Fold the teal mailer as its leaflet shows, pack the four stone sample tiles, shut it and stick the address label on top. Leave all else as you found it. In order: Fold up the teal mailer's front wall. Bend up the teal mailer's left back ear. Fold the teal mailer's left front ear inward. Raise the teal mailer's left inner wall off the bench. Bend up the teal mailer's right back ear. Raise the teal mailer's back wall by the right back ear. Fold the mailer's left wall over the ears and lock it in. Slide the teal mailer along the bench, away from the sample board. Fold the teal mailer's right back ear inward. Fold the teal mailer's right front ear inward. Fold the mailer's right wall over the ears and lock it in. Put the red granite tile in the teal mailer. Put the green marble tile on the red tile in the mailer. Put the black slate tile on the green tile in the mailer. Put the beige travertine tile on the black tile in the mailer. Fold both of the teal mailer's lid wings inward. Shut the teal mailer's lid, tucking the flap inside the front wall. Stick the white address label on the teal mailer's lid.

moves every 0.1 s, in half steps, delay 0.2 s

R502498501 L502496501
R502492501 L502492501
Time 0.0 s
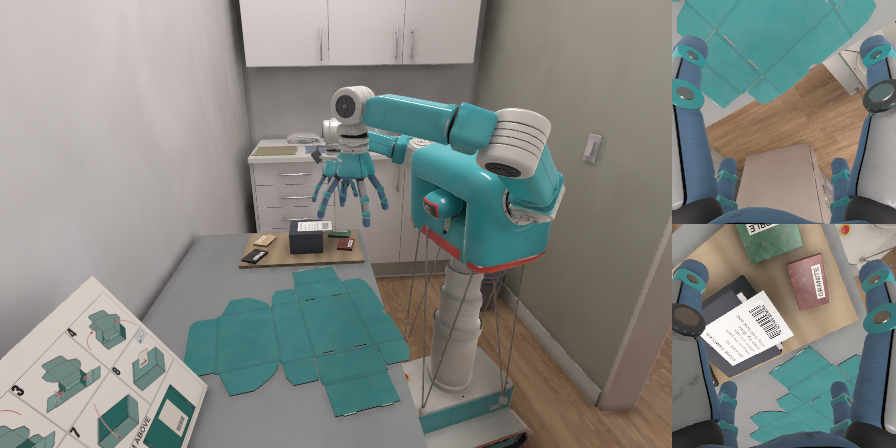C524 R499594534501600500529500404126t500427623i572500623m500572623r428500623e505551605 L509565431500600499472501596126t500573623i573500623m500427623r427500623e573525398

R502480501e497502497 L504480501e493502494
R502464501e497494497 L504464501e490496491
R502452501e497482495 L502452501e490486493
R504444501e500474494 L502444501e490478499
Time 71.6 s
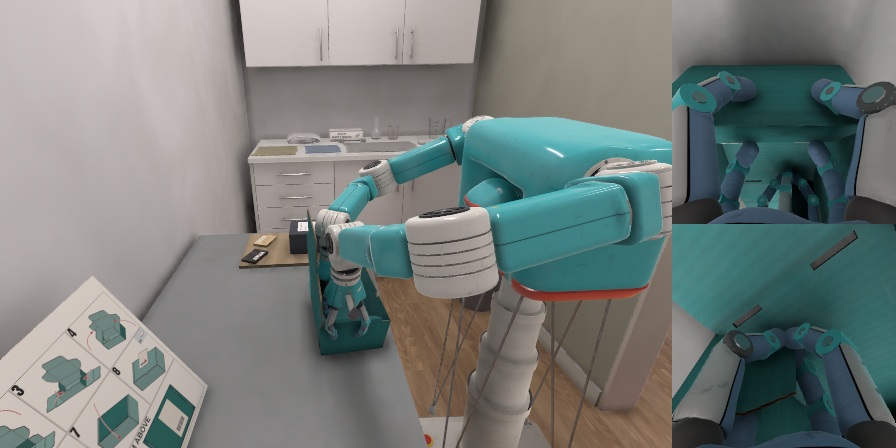C524 R495636447495600500527501404001t500493623i508500622m500507623r493500623e531572510 L503624409497600508440505420062t500536622i536500622m500460621r462500621e532545342

Rt498513493i479502485m496471476r521502487 L508536476490498494500t500481494i472500490m500530492r528500492
Rt498513492i479502485m496471476r521502487 L508528480498498496500t500494499i490500498m500511499r510500499
Rt498513492i479502485m496471476r521502487 L510518486506498498500t500501500i501500500m500499500r499500500
Rt498513492i479502485m496471476r521502487 L510508492512498498500t500502500i502500500m500497500r498500500
Rt498513493i480502485m496471476r521502487 L510498500516498500500t500504500i504500500m500496500r497500500
Rt498513493i480502485m496471476r521502487 L506488504522500502500t500505500i505500500m500495500r497500500
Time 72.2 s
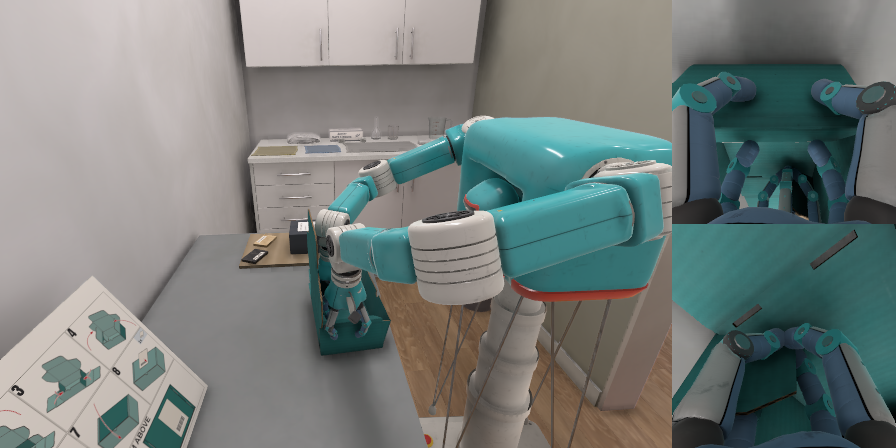C524 R495636447495600500527501404001t500493623i508500622m500507623r493500623e531572510 L504624409497599514441510420062t500536622i536500622m500460621r460500621e534546337

Rt498513493i480502485m496471476r521502487 L504484504526500504500t500508500i510500500m500494501r494500501
Rt498513493i480502485m496471476r521502487 L502486498532500506500t500507501i510500501m500496502r493500502
Rt498513493i480502485m496471476r521502487 L502490492536500507500t500506501i508500500r493500502
Rt498513492i480502485m496471475r521502487 L502492488538500507500t500503501i503500500
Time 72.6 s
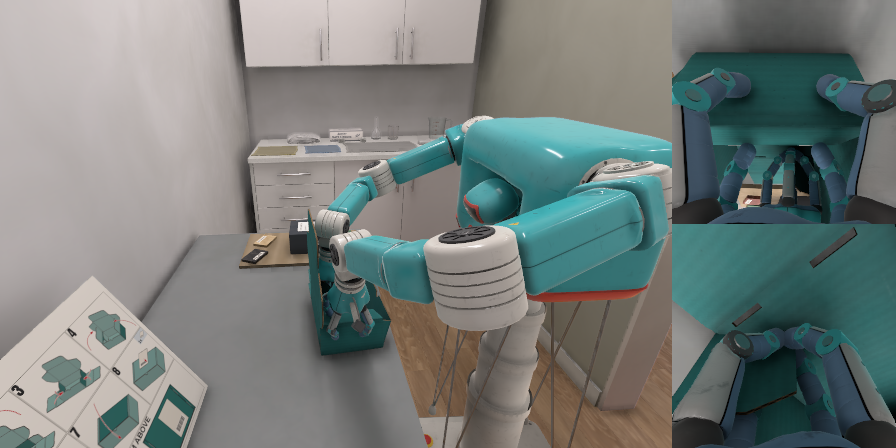C524 R495636447495600500527501404001t500493623i508500622m500507623r493500623e531572510 L505622409495595532441523423075t500543622i544500623m500454622r455500622e538548328

Rt498513492i480502485m496471475r521502487 L504494488538500505500i499500500r501500500
Rt498513492i480502485m496471475r521502487 L504494488538500505500r503500500
Rt498513493i480502485m496471476r521502487 L504492482538500507500
Rt498513493i480502485m496471476r521502487 L504494472534500507500t500499500i498500500
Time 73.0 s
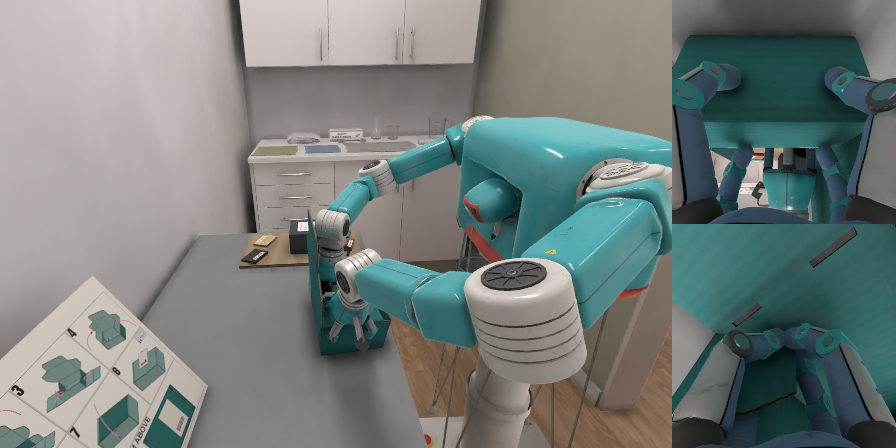C524 R495636447495600500527501404001t500493623i508500622m500507623r493500623e531572510 L505620408491582557440541432081t500547623i548500623m500453623r451500623e548554317

Rt498513493i480502485m496471475r521502487 L507498460526500504500m500501500
Rt498513492i480502485m496471475r521502487 L509508448514500504500
Rt498513492i480502485m496471475r521502487 L511518438506500502500m500502500
Rt498513493i480502485m496471476r521502487 L513528436498500500500
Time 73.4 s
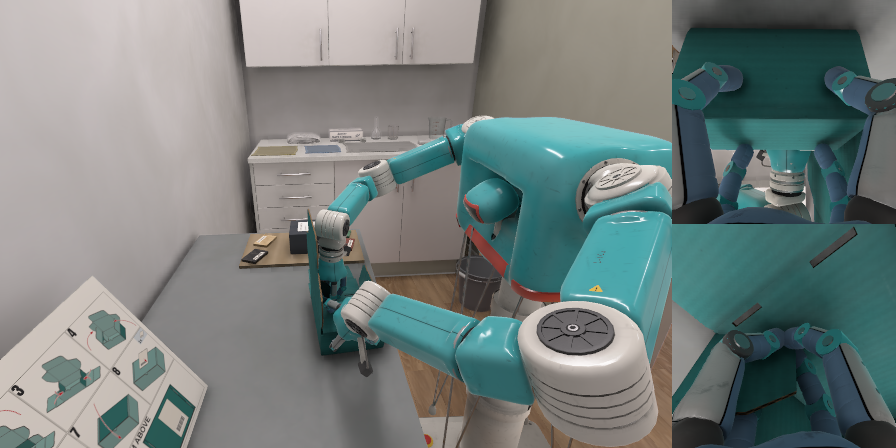C524 R495636447495600500527501404001t500493623i508500622m500507623r493500623e531572510 L506619401488566574438553442081t500547623i547500623m500452623r453500623e559561308

Rt498513493i480502485m496471475r521502487 L517534440494500498500
Rt498513493i480502485m496471475r521502487 L525532448492502498500
Rt498513493i480502485m496471476r521502487 L537526457492502500500
Rt498513492i480502485m496471475r521502487 L560514481
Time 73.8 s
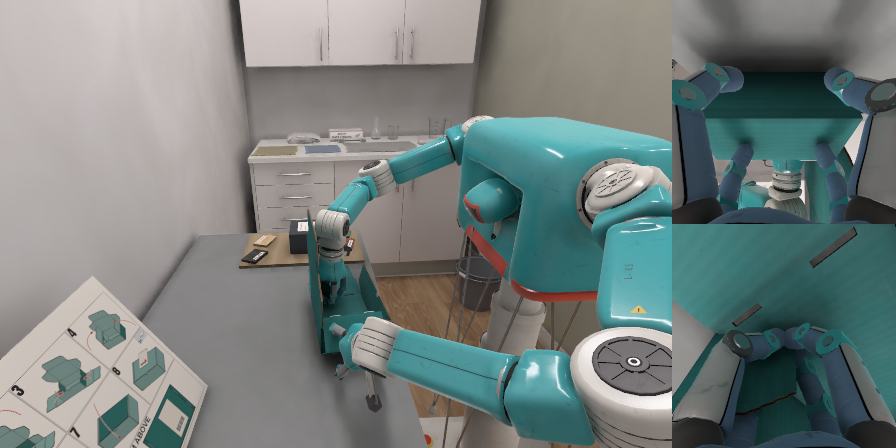C524 R495636447495600500527501404001t500493623i508500622m500507623r493500623e531572510 L509625388488567573438553441080t500547623i547500623m500453623r453500623e567562303

Rt498513492i480502485m496471475r521502487 L576506505
Rt498513492i480502485m496471475r521502487 L568498525502500500500
Rt498513493i480502485m496471475r521502487 L547494537506500500500
Rt498513493i480502485m496471475r521502487 L523488546510500500500m500499500
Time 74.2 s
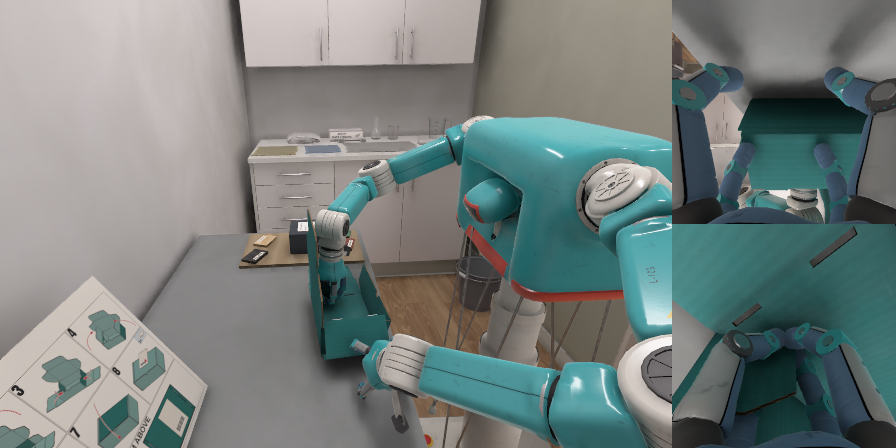C524 R495636447495600500527501404001t500493623i508500622m500507623r493500623e531572510 L522628385488569571438551440078t500547623i547500623m500455623r453500623e573558299

Rt498513493i480502485m496471475r521502487 L505484554512500500500
Rt498513493i480502485m496471475r521502487 L497476556512502500500r505500501
Rt498513493i480502485m496471475r521502487 L493470552510502500500r507500501
Rt498513493i480502485m496471475r521502487 L489466552508502502500r505500501
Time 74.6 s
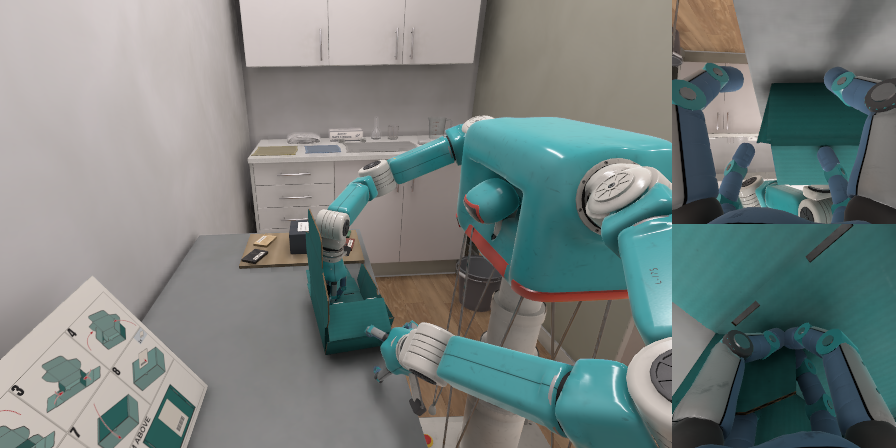C524 R495636447495600500527501404001t500493623i508500622m500507623r493500623e531572510 L526625394487563577438555444079t500547623i547500623m500454623r449500623e571561300

Rt498513492i480502485m496471475r521502487 L491474552r503500500e458492523
Rt498513492i480502485m496471475r521502487 L491486550494500498500
Rt498513492i480502485m496471475r521502487 L491494544484500496500
Rt498513493i480502485m496471475r521502487 L494500532472500496500
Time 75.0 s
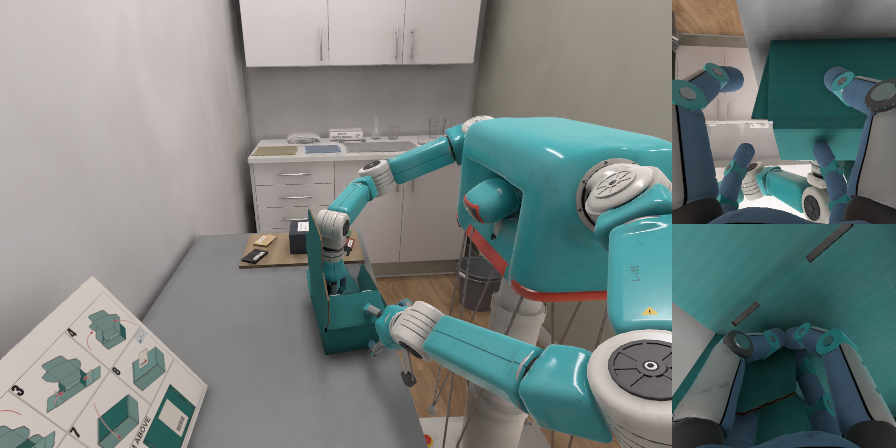C524 R495636447495600500527502404001t500493623i508500622m500507623r493500623e531572510 L525619405487560579437557447079t500547623i547500623m500454623r455500623e563559305

Rt498513493i480502485m496471475r521502487 L498502518466500493500r499500500
Rt498513493i480502485m496471475r521502487 L498502512466498493500
Rt498513493i480502485m496471475r521502487 L498502510470498496500r498500500
Rt498513493i480502485m496471475r521502487 L498500506482500498500
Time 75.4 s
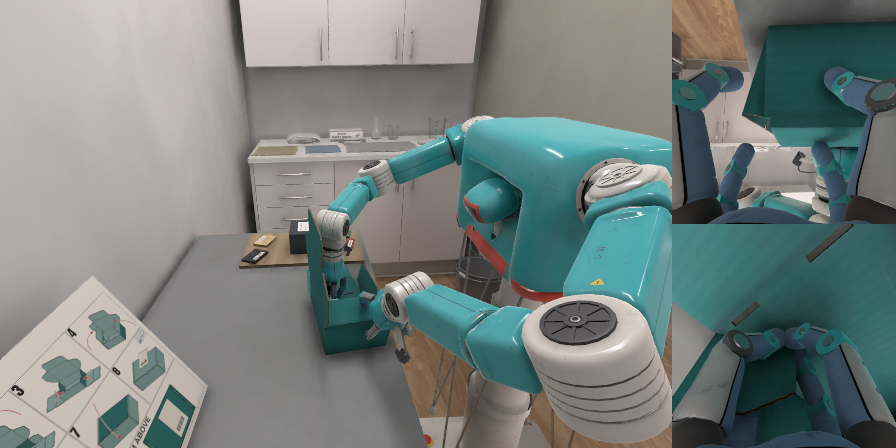C524 R495636447495600500527501404001t500493623i508500622m500507623r493500623e531572510 L524620411490575565439547437079t500547623i547500623m500454623r456500623e552555313

Rt498513493i480502485m496471475r521502487 Lr498500500
Rt498513493i480502485m496471475r521502487
Rt498513493i480502485m496471475r521502487
Rt498513492i480502485m496471475r521502487 Lt500502500i502500500m500497500r497500500
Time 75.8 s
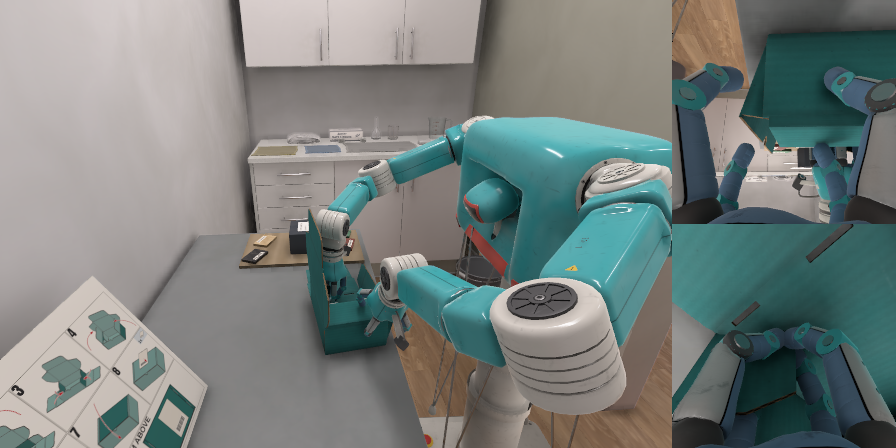C524 R495636447495600500527501404001t500493623i508500622m500507623r493500623e531572510 L523621412491582556439540432079t500547623i547500623m500454623r454500623e550555315

Rt498513492i480502485m496471475r521502487 L504498504496496498500r496500500
Rt498513492i480502485m496471475r521502487 L508498508492494498500t500504500i504500500m500496500r494500500
Rt498513493i480502485m496471475r521502487 L508500512490494500500m500497500r495500500
Rt498513493i480502485m496471475r521502487 L508502512488494502500t500501500i502500500m500499500r497500500
Rt498513493i480502485m496471475r521502487 L506506512482492508500
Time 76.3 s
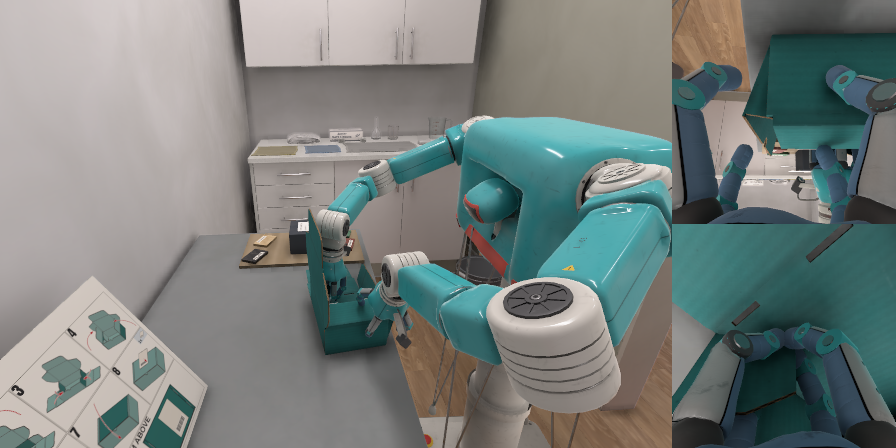C524 R495636447495600500527501404001t500493623i508500622m500507623r493500623e531572510 L524621413490584553442538428085t500549623i549500623m500451623r449500623e548555317

Rt498513493i480502485m496471475r521502487 L504510512476490514500t500499500i499500500r503500500
Rt498513493i480502485m496471475r521502487 L502512510474490516500r504500500e471512542
Rt498513493i480502485m496471475r521502487 L500512508478490516500t500497500i497500500m500503500r505500500e473510542
Rt498513492i480502485m496471475r521502487 L498508504486492512500t500501500i499500500m500501500r501500500e486514528
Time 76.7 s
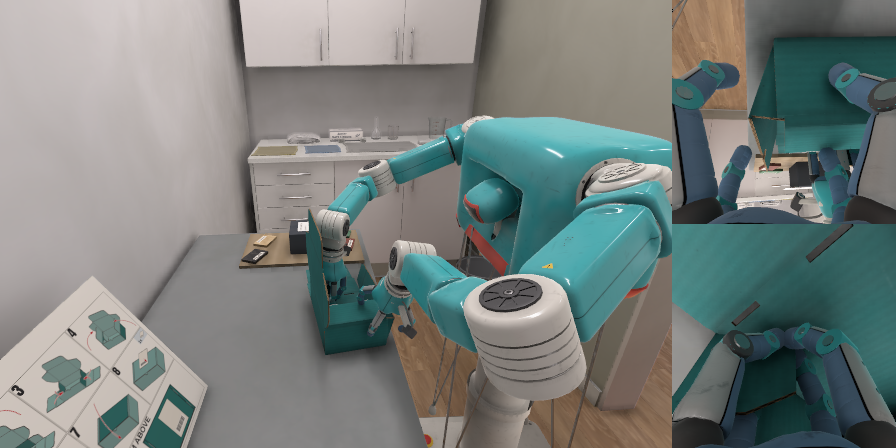C524 R495636447495600500527501404001t500493623i508500622m500507623r493500623e531572510 L525623415480590539444523420086t500550623i550500623m500450623r447500623e543558325

Rt498513492i480502485m496471475r520502487 L498504500492496508500t500491500i487500499m500513499r513500500e498520512
Rt498513492i480502485m496471475r521502487 L498500496496498504500i486500499m500514499r514500500e506522500
Rt498513493i480502485m496471475r520502487 L498498496500498502500t500493500i491500500m500509500r510500500e510518494
Rt498513493i480502485m496471475r520502487 L498498496502498502500t500491499i493500499m500507499r508500499
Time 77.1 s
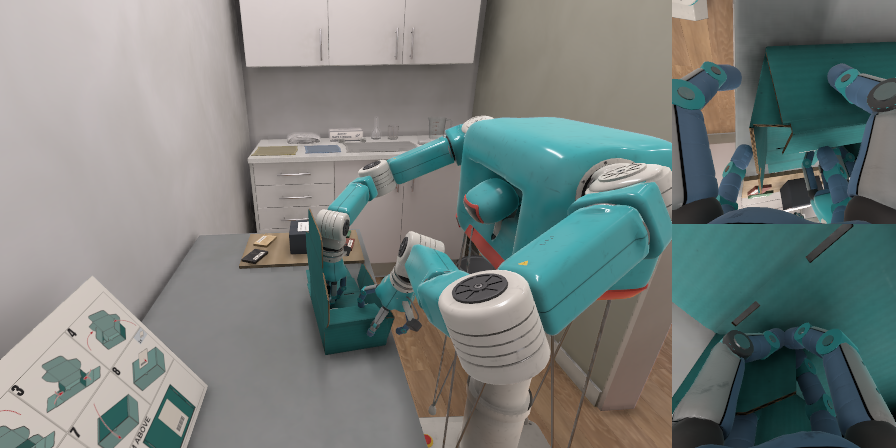C524 R495636447495600500527501404001t500493623i508500622m500507623r493500623e531572510 L524625415471591529447510416077t500547623i543500623m500456623r453500623e542561328

Rt498513493i480502485m496471475r520502487 L498498496502500504500t500490498i494500499m500506499r507500499
Rt498513493i480502485m496471475r520502487 L498498496502500504500t500491499i494500499m500507499r507500499e508510492
Rt498513493i480502485m496471475r520502487 L498498496t500492499i495500499m500508499r508501499e510516492
Rt498513493i480502486m496471476r520502488 L498498496500498504500t500493499i495500499r508501499
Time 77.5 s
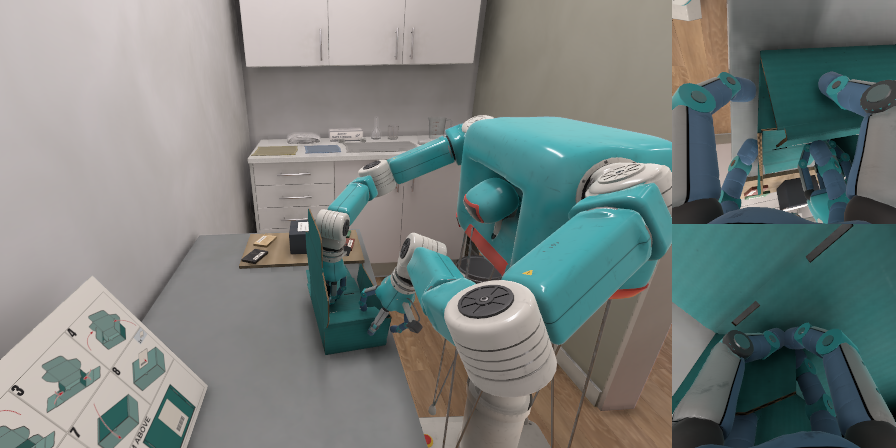C524 R495636447495600500527501404001t500493623i508500622m500507623r493500623e531571510 L524624414469590530447510416063t500540623i534500622m500463622r460500622e543563326

Rt498513493i480502486m496471476r520502488 L498498496t500493499i495500500m501506499r508501499
Rt498513492i480502485m496471475r520502487 L498496496502498502500t500493499m501505499r507501499
Rt498513492i480502485m496471475r520502487 L498496496502498502500t500493499i496500500m501505500r506501499e510512492
Rt498513492i480502485m496471475r520502487 Lt500493499i496500499m501505500r506501499
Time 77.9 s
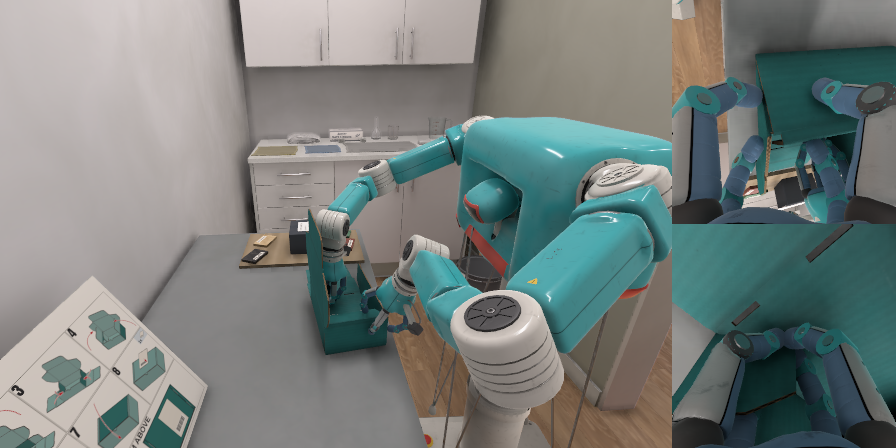C524 R495636447495600500527501404001t500493623i508500622m500507623r493500623e531572510 L523624413467589530448509415053t500535622i529500621m500469622r465500622e545565325

Rt498513493i480502485m496471475r520502487 L500498500500500502500i495500499m501505500r506501499
Rt498513493i480502485m496471475r520502487 L500498500m501504499r506501499
Rt498513493i480502485m496471475r520502487 Lt500496500i497500500m501502500r504501500
Rt498513493i480502486m496471476r520502488 Lt500497499i500501500m501500500r501501500
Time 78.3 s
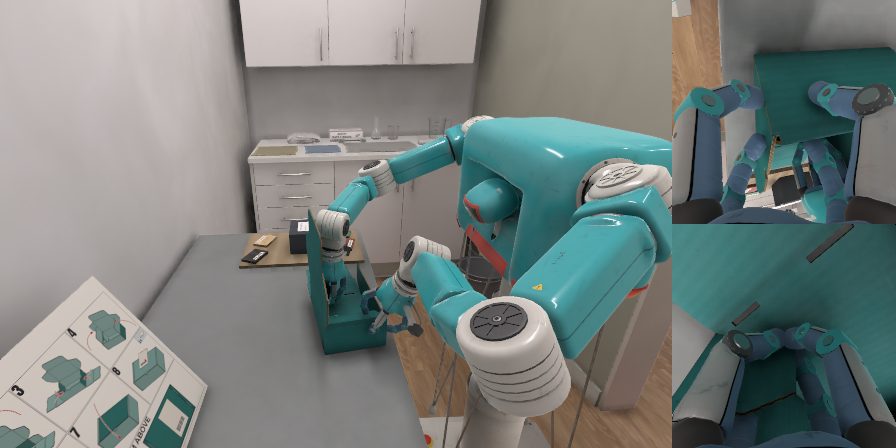C524 R495636447495600500527501404001t500493623i508500622m500507623r493500623e531572510 L523624413465589531449509415048t500533623i527500622m500471622r468500622e546567324

Rt498513493i480502486m496471476r520502488 Lt500498500i501501501m501498501r499501501
Rt498513493i480502486m496471476r520502488 L500500500494502498500t500499500i501500500m501499500r499501500
Rt498513492i480502485m496471475r520502487 L500504500480502492500t500499500i499500500m500501500r500501500
Rt498513492i480502485m496471475r520502487 L500508502470502488500t500498500i504500501m500498501r501500501
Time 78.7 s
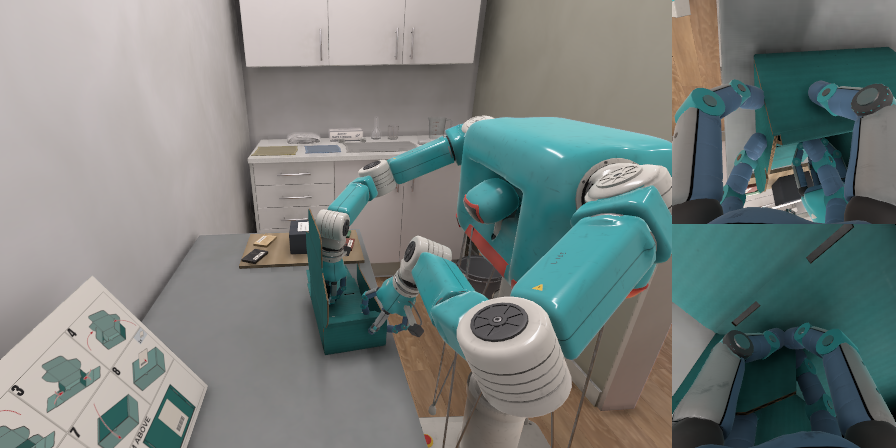C524 R495636447495600500527501404001t500493623i508500622m500507623r493500623e531572510 L523624413465589530449509415049t500533623i528500622m500470623r468500622e545566325

Rt498513492i480502485m496471475r520502487 L500510502466502485500i505500501m500497501
Rt498513493i480502485m496471475r520502487 L500510500466500485500t500496499i497500499m500504499r505500499
Rt498513493i480502485m496471475r520502487 L502508500468500488500t500494499i491500498m500509498r508500498
Rt498513493i480502485m496471475r520502487 L504506500472502490500i490500498m500510498r509500498
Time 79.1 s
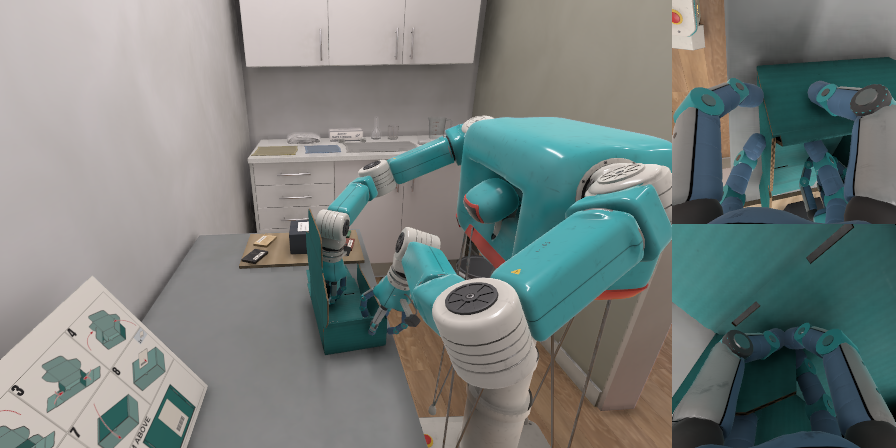C524 R495636447495600500527501404001t500493623i508500622m500507623r493500623e531572510 L523626412473596511447495415050t500532623i531500623m500468623r466500623e538564336

Rt498513493i480502486m496471476r520502488 L504506500480502492500t500494498i491500498m500509497r509500498
Rt498513493i480502486m496471476r520502488 L502504498486500496500t500492498i492500498m500509498r510500498
Rt498513493i480502486m496471476r520502488 L504504498490498498500t500491498i492500498m500508498r510500498
Rt498513493i480502486m496471476r520502488 L504502498494500498500t500491498i492500498m500508498r510501497
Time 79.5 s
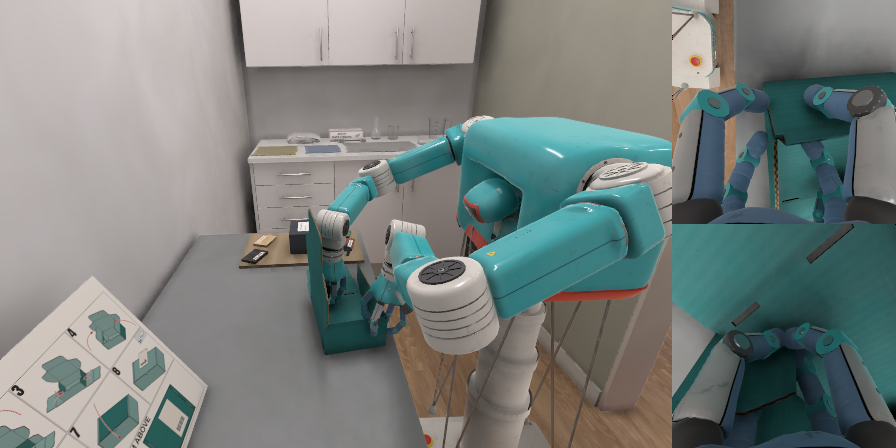C524 R495636447495600500527501404001t500493623i508500622m500507623r493500623e531572510 L524628412480598493446483418039t500528622i522500621m500476621r472500622e534563344

Rt498513492i480502485m496471475r520502487 L506502498496500498500t500491497i492501497m500509497r511501496
Rt498513492i480502485m496471475r520502487 L506502498496500498500t500490497i491501497m500510497r513501496
Rt498513493i480502486m496471476r520502488 L506502498t500490496i491501496r515501494e498498506
Rt498513493i480502485m496471475r520502488 L506502498498500500500t500490496i492501497m500508497r516501494e498496502
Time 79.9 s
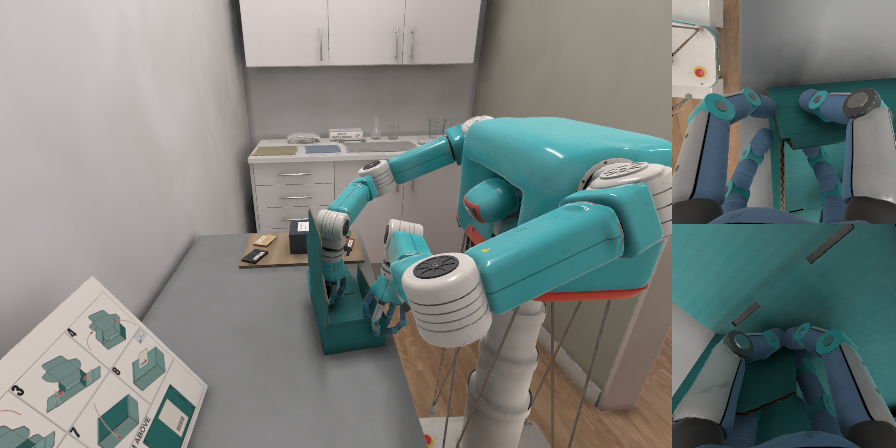C524 R495636447495600500527501404001t500493623i508500622m500507623r493500623e531572510 L525628412481597488446480418030t500524622i517500620m500481621r475500622e534563346

Rt498513493i480502485m496471475r520502488 L506502496500500500500i490500495m500512494r517500493
Rt498513493i480502486m496471476r520502488 L506502496502500500500t500490496i490500495m500512494r518500493
Rt498513493i480502486m496471476r520502488 L506502496t500490495i489500494m500512493r519500491
Rt498513493i480502486m496471476r520502488 L506502498504498500500t500490495m500512494r520500491
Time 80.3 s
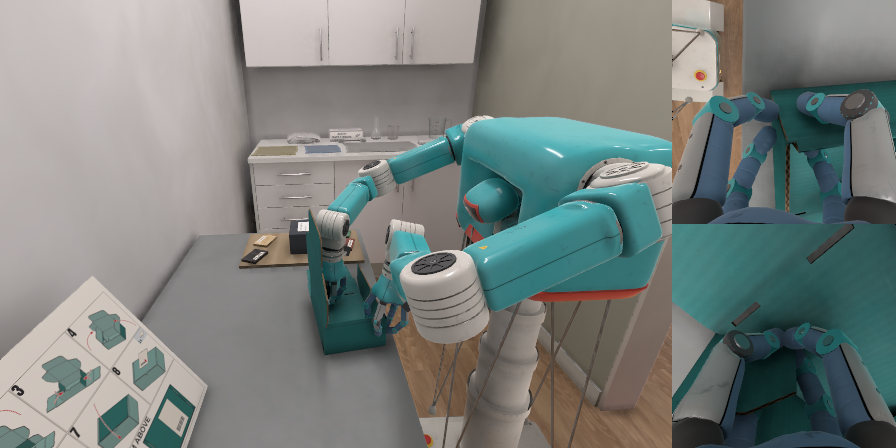C524 R495636447495600500527501404001t500493623i508500622m500507623r493500623e531572510 L525629411481597488446479419023t500522621i513500619m500485619r475500622e534563346

Rt498513492i480502485m496471475r520502487 L504502496504498500500t500489495i490500494m500511494r521500490
Rt498513492i480502485m496471475r520502487 L504500496504500500500t500489495i491500494m500511494r521500490
Rt498513493i480502486m496471476r520502488 Lt500488494i490500494m500511493r522500489
Rt498513493i480502485m496471475r520502488 Lt500488494m500511493r523500488
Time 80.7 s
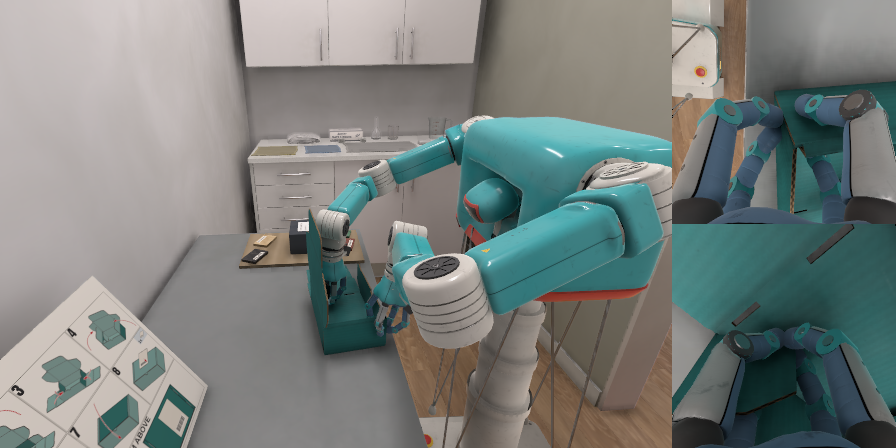C524 R495636447495600500527501404001t500493623i508500622m500507623r493500623e531572510 L526629411480598490446481418017t500520620i509500617m500490617r477500621e534563344

Rt498513493i480502485m496471475r520502488 Lt500487494i490500494m500512493
Rt498513493i480502486m496471476r520502488 Lt500487493i489500493m500513492r524500487
Rt498513493i480502486m496471476r520502488 Lt500486492i489500492m500513491r525500486
Rt498513493i480502486m496471476r520502488 Lt500486492i488500491m500514490r526500485
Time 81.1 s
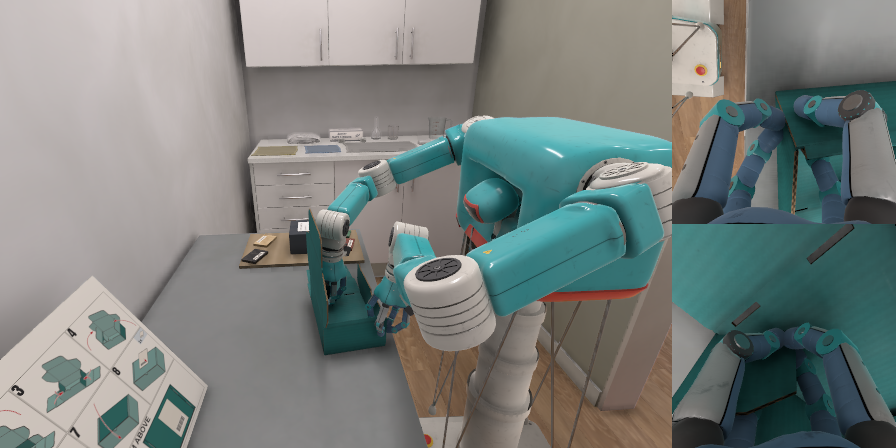C524 R495636447495600500527501404001t500493623i508500622m500507623r493500623e531572510 L526629411480598491446482418015t500519620i507500616m500491617r478500621e534563344

Rt498513493i480502485m496471476r520502488 Lt500485492i487500491m500515490
Rt498513492i480502485m496471475r520502488 Lt500485491i487500490m500516489r526500484
Rt498513492i480502485m496471475r520502488 Lt500484491i486500490m500516488r526500483
Rt498513493i480502486m496471476r520502488
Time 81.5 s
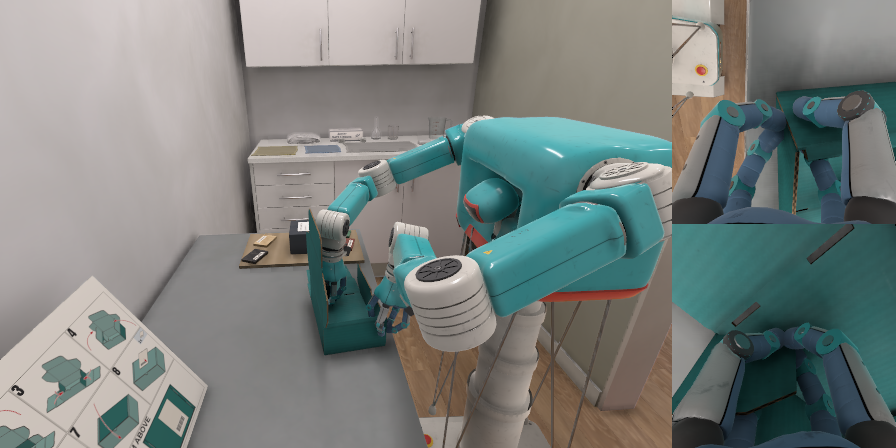C524 R495636447495600500527501404001t500493623i508500622m500507623r493500623e531572510 L526629411480598491446482418013t500518620i506500616m500491617r480500621e535563344

Rt498513493i480502485m496471475r520502488 Lt500485491
Rt498513493i480502485m496471475r520502488
Rt498514492i479502484m496470473r524502484
R504500506500488500500t498520487i472501476m497464464r531501475
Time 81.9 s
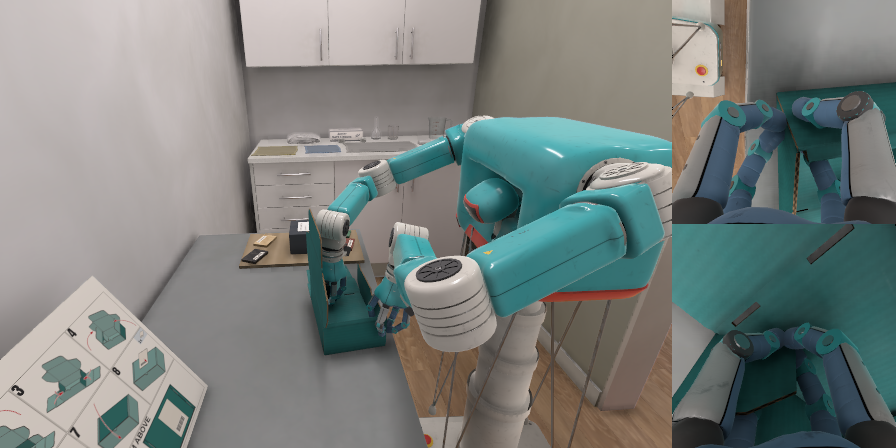C524 R495636447495600500527501404001t500493623i508500622m500507623r493500623e531572510 L526629411481598491446482418013t500518620i506500616m500492616r481500620e535563344

R506492512500474502500t498521486i471501474m497463462r532501474
R504486516500464502500t498521486i470501474m497464463r530501477
R504486518500462502500t498521486i470501474m497464463r530501477 Lm500514490r522500486
R502490518502462502500t498521486i470501474m497464463r530501477
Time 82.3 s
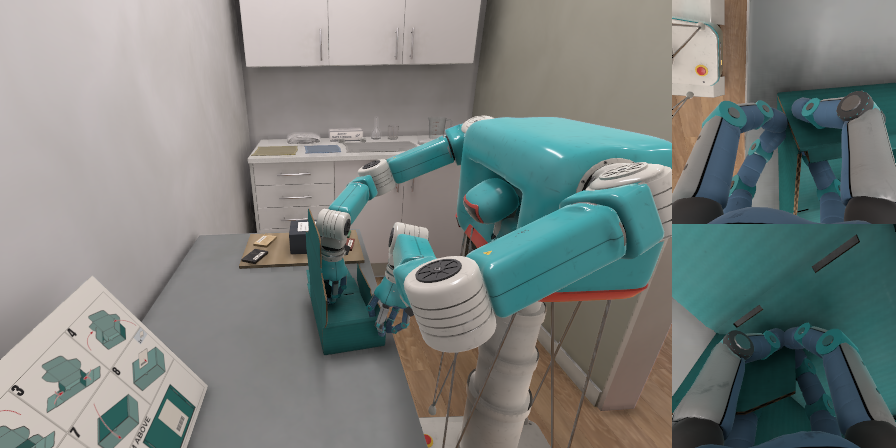C524 R495636448493600500539502408000t500493623i508500622m500507623r493500623e531571513 L526629411481598491446482418011t500517619i505500615m500493616r483500619e535563344

R502494520502464500500t498520486i470501474m497464463r530501477 Lt500489494i492500494m500510494r518500490
R502494522502464500500t498520486i470501474m497464463r530501477 Lt500488494i491500494m500511493r519500489
R502496522502464500500t498520486i470501473m497464462r530501476 Lt500487493i489500493m500512492r520500488
R500496522502464500500t498520486i470501473m497464462r530501476 Lt500485492i488500491m500514490r522500486
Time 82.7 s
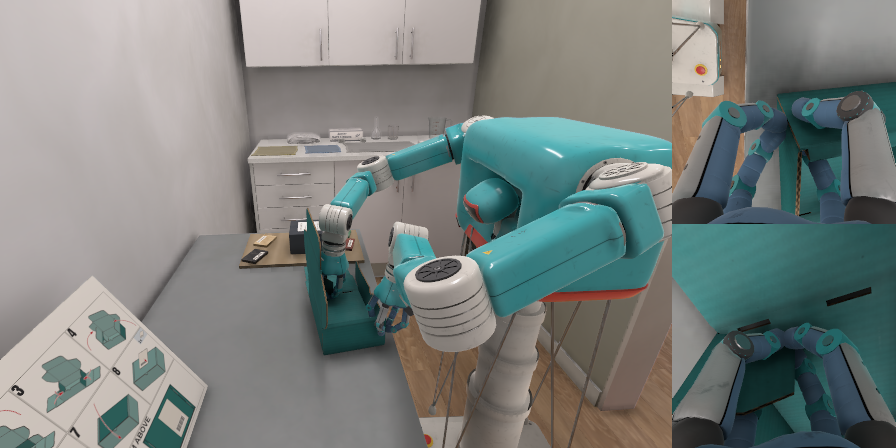C524 R496634452492600499563504423000t500494623i508500622m500507623r493500623e531569518 L526629411480598492446482418011t500518619i505500615m500493616r483500619e535563344

R500496522502464498500t498519488i472501477m498466468r528501479
R500496516502476498500t499509495i486501491m498482488r514501492
R500494508502490500500t500499500i501500500m500501500r499500500 Lt500486491
R502494502t500498500i502500500m500502500r498500500
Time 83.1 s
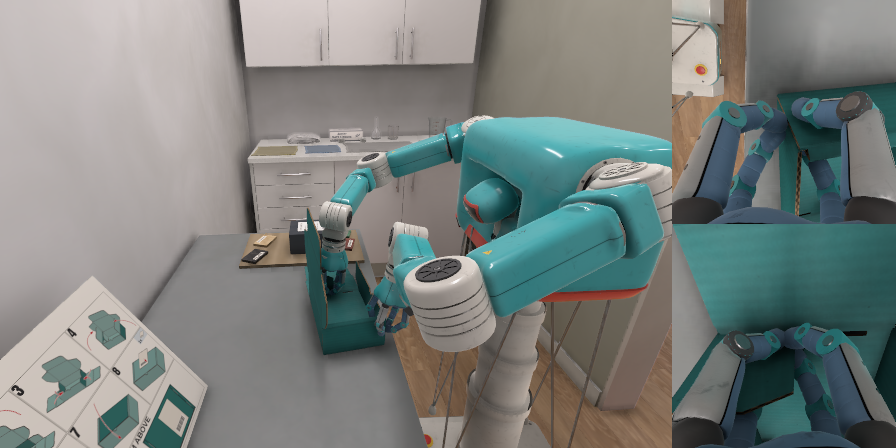C524 R496634457493600498582505443000t500493623i508500622m500507623r493500623e531567522 L526629411480598491446482418011t500517620i505500615m500493616r483500619e535563344

R502494500t500497500i503500500m500503500r497500500
R506476500t500497499i503500499m500503499r497500499 Lt500486492m500513491
R510450500t500491499i510500500m500510499r491500499 Lt500492496i496500497m500506497r513500493
R512436496t500489499r489500499 Lm500506496r513500492
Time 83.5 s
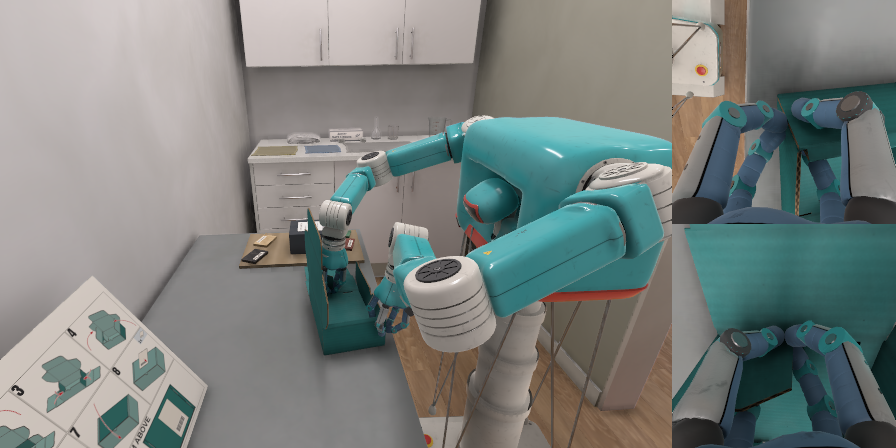C524 R496634457493600499583506444007t500490624i511500623m500510624r489500624e530566522 L526629411481598491446482418011t500517619i505500615m500493616r483500619e535563344

R514436492498500498500t500496500i502500501m500504500r497500500e490466504 Li494500497m500507496r514500492
R514440474494500496500t500504501i497500501m500496501r503500501 Lt500488494i491500495m500510494r517500491
R517446452490500494500t500504501i496500501m500496501r504500501 Lt500485493i489500494m500513493r519500490
R519456426486498492500t500505500i495500500m500495500r505500500 Li488500493r520500489
